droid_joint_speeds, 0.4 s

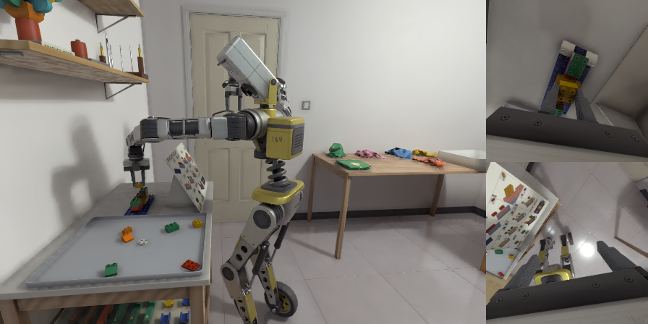R joints 148 46 -112 104 -47 103 -125, 345 -205 466, 0 0 -100, 0 -100 0, 110. L joints 87 37 -106 61 -83 74 -17, 560 297 110, 0 -1 -100, -64 -77 0, 30. Torso joints 421. Base. Camera -447 936 503, 52 -82 -25, -84 -54 1

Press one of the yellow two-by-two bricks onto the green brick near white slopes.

[0.00, 0.00, 0.00, 0.00, 0.00, 0.00, 0.00, 0.00, -0.10, -0.29, 0.04, -0.33, 0.02, 0.00, -0.36, 1.00, 0.000, 0.000, 0.000, 0.000]
